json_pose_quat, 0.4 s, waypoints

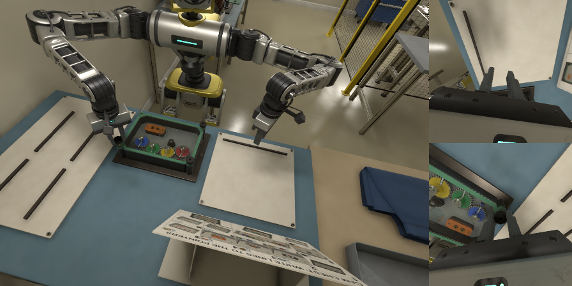R 460 -149 103, 0 0 -100, 68 -73 0, 25. L 373 323 154, 0 0 -100, 90 -43 0, 28. Base. Camera 873 196 692, -63 -3 -77, -17 98 11
{"right": {"position": [0.460, -0.149, 0.103], "rotation": [0.001, 0.930, 0.368, -0.001], "gripper": 0.025}, "left": {"position": [0.373, 0.323, 0.154], "rotation": [0.001, -0.844, -0.536, 0.000], "gripper": 0.028}, "base": [0.000, 0.000, 0.000]}

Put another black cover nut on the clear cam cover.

{"right": {"position": [0.460, -0.149, 0.089], "rotation": [0.001, 0.920, 0.392, -0.001], "gripper": 0.017}, "left": {"position": [0.374, 0.323, 0.155], "rotation": [-0.001, -0.847, -0.531, 0.001]}, "base": [-0.001, 0.000, 0.000]}
